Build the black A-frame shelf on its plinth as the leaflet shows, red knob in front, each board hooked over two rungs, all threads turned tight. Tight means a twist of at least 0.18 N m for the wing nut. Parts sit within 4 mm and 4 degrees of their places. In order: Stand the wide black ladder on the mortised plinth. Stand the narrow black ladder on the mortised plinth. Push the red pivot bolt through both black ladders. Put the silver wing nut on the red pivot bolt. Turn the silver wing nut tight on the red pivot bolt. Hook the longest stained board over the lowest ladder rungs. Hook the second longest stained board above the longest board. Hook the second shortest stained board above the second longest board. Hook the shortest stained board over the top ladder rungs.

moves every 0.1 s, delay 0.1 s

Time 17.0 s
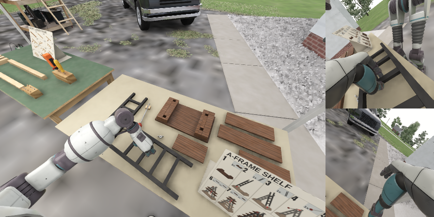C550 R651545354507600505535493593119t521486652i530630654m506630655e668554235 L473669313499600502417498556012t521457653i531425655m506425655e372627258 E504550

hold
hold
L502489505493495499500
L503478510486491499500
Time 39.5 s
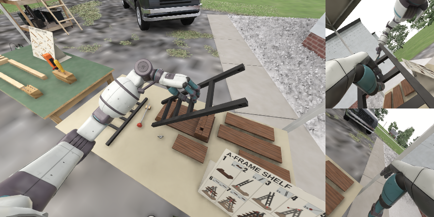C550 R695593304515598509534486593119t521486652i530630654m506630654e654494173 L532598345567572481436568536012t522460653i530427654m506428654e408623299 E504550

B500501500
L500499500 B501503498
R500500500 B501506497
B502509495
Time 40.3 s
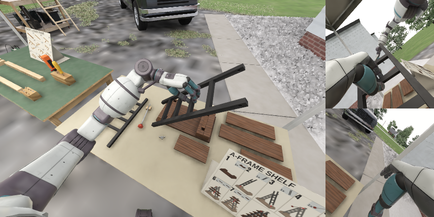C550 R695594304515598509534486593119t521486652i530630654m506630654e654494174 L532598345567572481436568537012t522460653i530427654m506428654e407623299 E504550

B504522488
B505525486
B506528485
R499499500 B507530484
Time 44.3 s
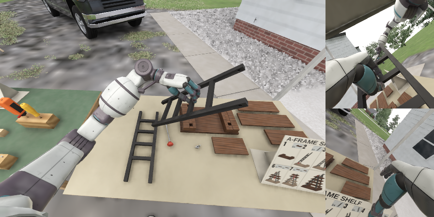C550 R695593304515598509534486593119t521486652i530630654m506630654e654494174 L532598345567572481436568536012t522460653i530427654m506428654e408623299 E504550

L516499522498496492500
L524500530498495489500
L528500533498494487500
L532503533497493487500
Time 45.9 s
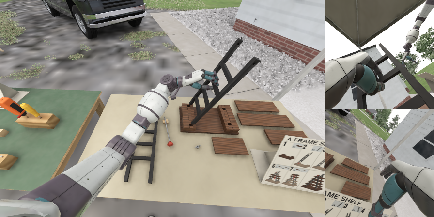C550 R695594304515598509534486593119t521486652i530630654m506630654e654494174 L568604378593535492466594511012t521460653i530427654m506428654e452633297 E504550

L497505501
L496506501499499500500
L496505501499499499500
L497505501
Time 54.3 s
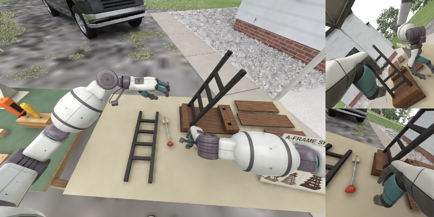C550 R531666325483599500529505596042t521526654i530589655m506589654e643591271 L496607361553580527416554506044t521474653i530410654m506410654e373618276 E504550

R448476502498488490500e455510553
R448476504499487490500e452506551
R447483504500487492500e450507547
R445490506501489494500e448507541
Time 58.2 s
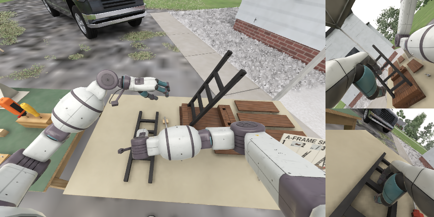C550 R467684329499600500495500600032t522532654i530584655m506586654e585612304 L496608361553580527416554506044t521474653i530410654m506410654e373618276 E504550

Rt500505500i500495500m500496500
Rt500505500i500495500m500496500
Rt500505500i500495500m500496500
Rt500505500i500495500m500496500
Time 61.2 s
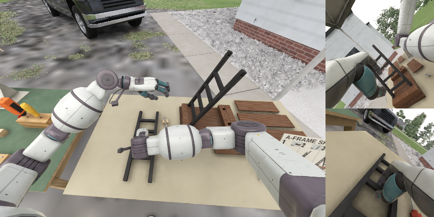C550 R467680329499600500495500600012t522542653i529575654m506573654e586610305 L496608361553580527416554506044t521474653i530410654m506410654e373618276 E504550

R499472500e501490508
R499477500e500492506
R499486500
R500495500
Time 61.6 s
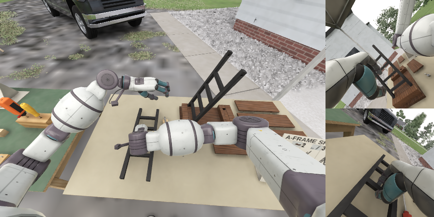C550 R467669329498600500495500600012t522542653i529575654m506573654e586607308 L496607361553580527416554506044t521474653i530410654m506410654e373618276 E504550

hold
R500499500500500500500
R501497500499500501500
R507486497496501503500
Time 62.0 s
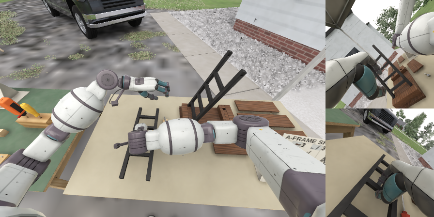C550 R467669329499600500495500600012t522542653i529575654m506573654e586607307 L496608361553580527416554506044t521474653i530410654m506410654e373618276 E504550

R515473494493503506500e524492496
R521462491490504509500e534488494
R524456490488505511500e539486491
R525453490486505511500e540485489
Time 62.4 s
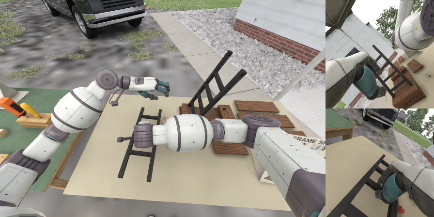C550 R473657325488599488499512599012t522542653i529575655m506573654e599602305 L496607361553580527416554506044t521474653i530410654m506410654e373618276 E504550

R526453491486505511500e539483488
R526454491486505510500e538483487
R527454492485505510500e537482486
R529454494485506510500e537481484
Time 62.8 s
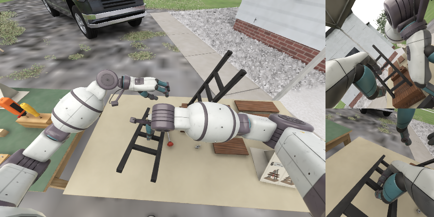C550 R483637321471591471503531595012t522542653i529576655m506573654e615596299 L496608361553580527416554506044t521474653i530410654m506410654e373618276 E504550

R531456495485507510500e537481482
R534459497485507509500e538480479
R537463499484507509500e538480475
R541467499485508509500e540480469
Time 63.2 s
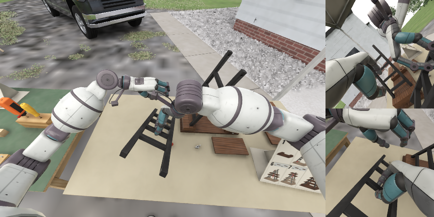C550 R496618319455578456506551586012t522542653i529576655m506573654e631587290 L496607361553580527416554506044t521474653i530410654m506410654e373618276 E504550

R546472498485508508500e542480463
R550476495486508507500
R551479493487508506500
R552482490488508505500
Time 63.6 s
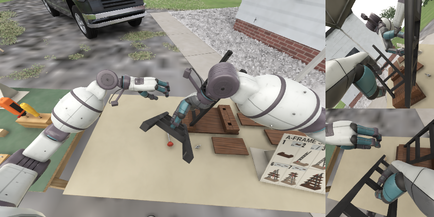C550 R515606317442562448509568572012t522542653i529576655m506573654e649579272 L496607361553580527416554506044t521474653i530410654m506410654e373618276 E504550

R552482489489507504500
R551482488490507504500
R551482489491507504500
R551481488491506503500
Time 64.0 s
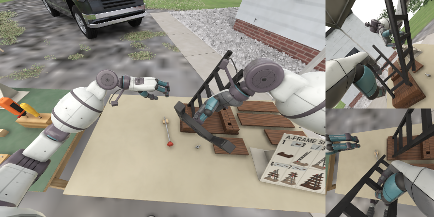C550 R537598312432551447511579560012t522542653i529576655m506573654e662567250 L496607361553580527416554506044t521474653i530410654m506410654e373618276 E504550

R550479488491506503500
R549478489492506503500
R549477491492506503500
R548475494492507502500
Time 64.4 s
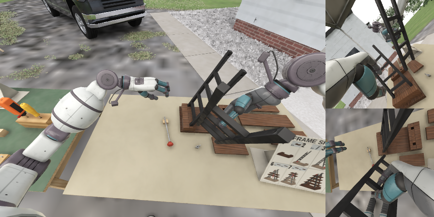C550 R557589307425541448513586550012t523542653i529576655m506573654e669552230 L496607361553580527416554506044t521474653i530410654m506410654e373618276 E504550

R548473497492507502500
R547471501493507502500
R545470505493507502500
R544471512493507502500
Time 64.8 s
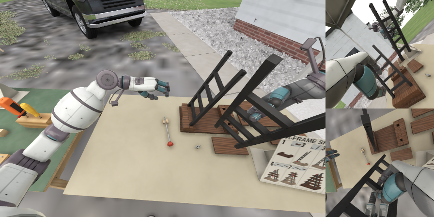C550 R577577306418534453515591539012t523542653i529576655m506573654e671541217 L496607361553580527416554506044t521474653i530410654m506410654e373618276 E504550

R542473520493508502500
R536479531493508502500
R530486540494509502500
R523494547495509501500e496522537
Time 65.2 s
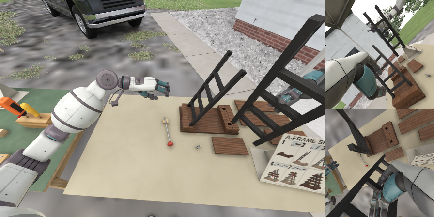C550 R593567317412527460516595528012t523542653i529576655m506573654e671544222 L496607361553580527416554506044t521474653i530410654m506410654e373618276 E504550

R518501550495509500500e494522541
R511511550496508500500e492523542
R506521548497507500500e491522538
R502528545498507500500
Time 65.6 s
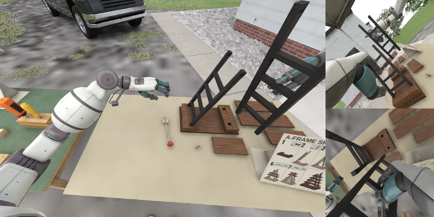C550 R600569337408524470519596519012t523542653i529576655m506573654e668553239 L496608361553580527416554506044t521474653i530410654m506410654e373618276 E504550

R499534542499507500500
R498537540499506500500
R498537540499506500500
R499537540500507499500
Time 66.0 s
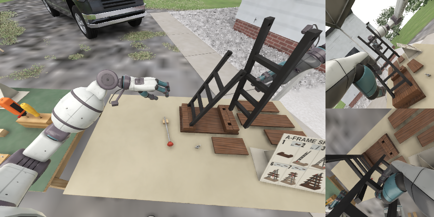C550 R600583355405523477519597516012t523542653i529576655m506573654e663562251 L496608361553580527416554506044t521474653i530410654m506410654e373618276 E504550

R501538538500508499500
R505535534500508499500
R509531528500507500500
R510525522500506500500
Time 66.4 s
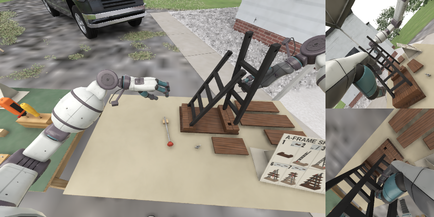C550 R602598371404523486521597513012t523542653i529576655m506573654e658569260 L496608361553580527416554506044t521474653i530410654m506410654e373618276 E504550

R509520515500505499500
R504512508500504499500
hold
R500500500
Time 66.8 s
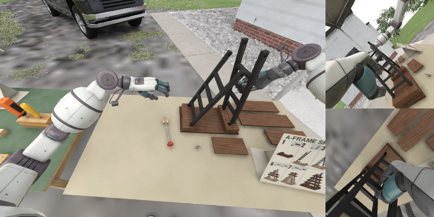C550 R604605377403523492522597512012t523542653i529576655m506573654e657571261 L496608361553580527416554506044t521474653i530410654m506410654e373618276 E504550

hold
R500500500
R496502500501501498500
R492504499501502496500e504495495
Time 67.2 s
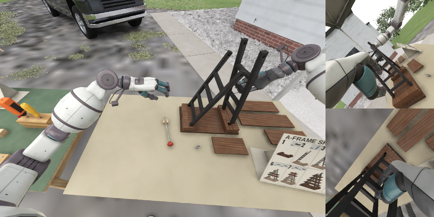C550 R604605377403524493523597512012t523542653i529576655m506573654e657571261 L496608361553580527416554506044t521474653i530410654m506410654e373618276 E504550

R490503499501502495500
R491501500500501496500
R493500503500500497500
R495500504500501498500
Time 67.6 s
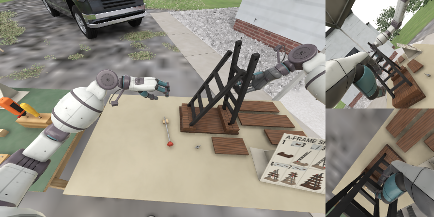C550 R601607377405530495529595512012t523542653i529576655m506573654e658570261 L496607361553580527416554506044t521474653i530410654m506410654e373618276 E504550

R494500502501504497500
R493501499502507497500
R492501497502508496500
R493501497502507496500
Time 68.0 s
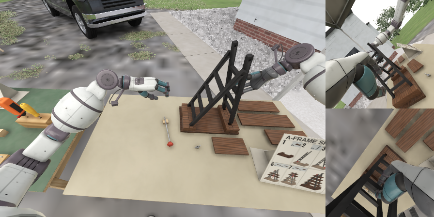C550 R598608378406534502534593512012t522542653i529576655m506573654e659569258 L496607361553580527416554506044t521474653i530410654m506410654e373618276 E504550

R495501498
R498503499500501499500
R500504500
R501504500
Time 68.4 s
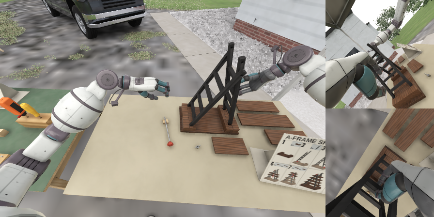C550 R596609377407537507537592511012t522542653i529576655m506573654e660569256 L496607361553580527416554506044t521474653i530410654m506410654e373618276 E504550

R501504499
R501503499
R500503500
R499503500
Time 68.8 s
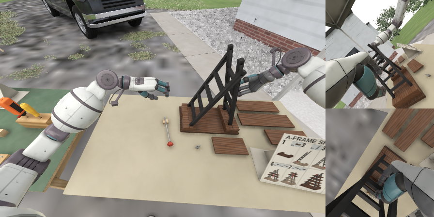C550 R597610377407537507537592511012t522542653i529576655m506573654e660569256 L496607361553580527416554506044t521474653i530410654m506410654e373618276 E504550

R499504500
R501504500
R502504500
R502503499
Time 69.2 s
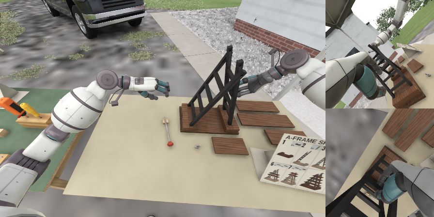C550 R597612377407537507537592511012t522542653i529576655m506573654e659570256 L496607361553580527416554506044t521474653i530410654m506410654e373618276 E504550

hold
R500500500
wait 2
R502505500
R504510499
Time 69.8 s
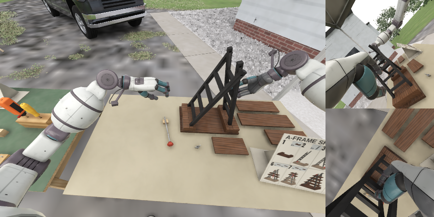C550 R597613377407537507537592511012t523542653i529576655m506573654e659570256 L496607361553580527416554506044t521474653i530410654m506410654e373618276 E504550

R505512499
R504510500
R503509500
R503508500
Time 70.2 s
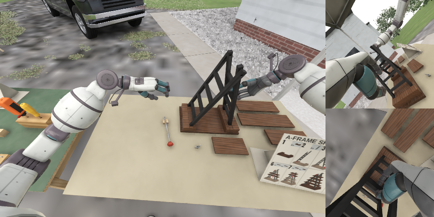C550 R599618377407537507537592511012t522542653i529576655m506573654e659572255 L496607361553580527416554506044t521474653i530410654m506410654e373618276 E504550

R502505500
hold
hold
Rt502517494i500488496m500494497
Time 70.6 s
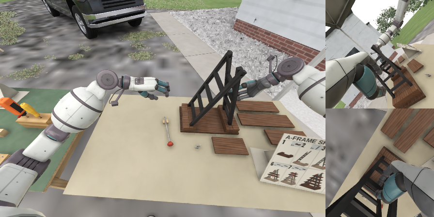C550 R599620377407537507537592511012t523542653i529576655m506573654e659572256 L496607361553580527416554506044t521474653i530410654m506410654e373618276 E504550

R501501500t501506498i500496499m500498499
R502500500t500499500i500501500m500501500
hold
R502499500i500501500m500501500
R503499499t500500499i500501500m500501500
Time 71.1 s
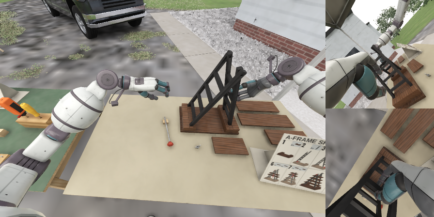C550 R600620377407537507537592511016t523539653i529577655m506574654e659572255 L496607361553580527416554506044t521474653i530410654m506410654e373618276 E504550

R510496499t500498500i500503500m500503500
R517493499t500494500i500506500m500508500
R525490499t499489500i500509500m500511500
R530488498t499488500i500510500m500512500
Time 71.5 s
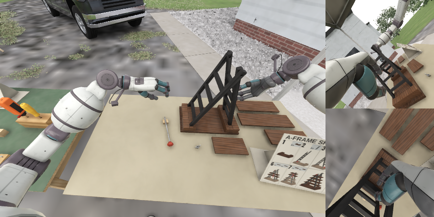C550 R607617377407537507537592511029t522533653i529583655m506582654e660570254 L496607361553580527416554506044t521474653i530410654m506410654e373618276 E504550

R532487497t499492501
R528488498e504490496
R517493499t500499500
hold
